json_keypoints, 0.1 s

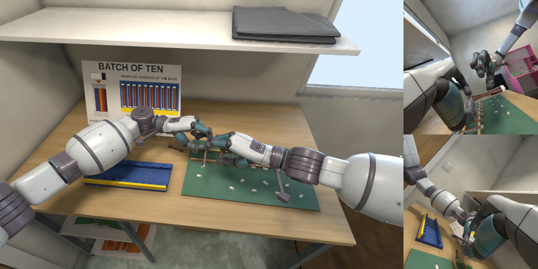R 589 -43 147, 35 66 -67, 26 61 75, 23, tips 22 28 154, 22 88 155, 9 55 93. L 649 -21 113, -30 -73 -61, 0 65 -76, 2, tips 24 -42 133, 27 -74 135, 9 -55 79. Base. Head 0 46. Camera 203 0 630, 70 0 -72, 0 -100 0
{"right": {"points": [546.3, -121.9, 227.0, 582.9, -56.0, 131.2, 594.1, -29.6, 163.3], "thumb": [21.5, 27.7, 153.6], "index": [22.4, 87.6, 154.6], "middle": [8.6, 54.8, 92.8]}, "left": {"points": [685.9, 66.8, 186.4, 649.4, -13.4, 104.2, 649.5, -27.9, 121.3], "thumb": [24.4, -41.7, 133.0], "index": [27.0, -73.8, 135.0], "middle": [8.9, -55.1, 78.6]}, "base": [0.0, 0.0, 0.000], "head": [-0.001, 0.798]}

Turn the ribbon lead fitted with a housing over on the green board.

{"right": {"points": [550.5, -121.2, 218.2, 586.4, -51.2, 125.6, 596.2, -27.6, 155.5], "thumb": [21.5, 32.7, 152.6], "index": [22.4, 85.6, 154.6], "middle": [8.5, 54.8, 92.9]}, "left": {"points": [685.7, 66.5, 186.3, 649.2, -14.4, 105.0, 649.3, -27.4, 120.2], "thumb": [24.4, -46.6, 130.7], "index": [27.7, -69.4, 132.9]}, "base": [0.0, 0.1, 0.000]}
